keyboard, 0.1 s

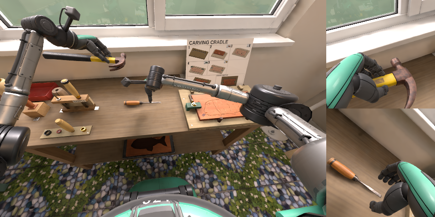R -65 417 405, -6 100 3, -17 -3 99, 55, tips 15 12 125, 21 82 125, 4 82 125, -13 82 122, -27 84 109. L -258 269 502, 48 87 10, 10 6 -99, 22, tips 15 -29 124, 20 -66 126, 4 -66 126, -13 -65 122, -28 -65 109. Base. Head -6 44. Camera 499, 1 79 61, 100 -2 0

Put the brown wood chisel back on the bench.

R> d22 r8 s5 l1 x1 L> d4 f22 w2 x15
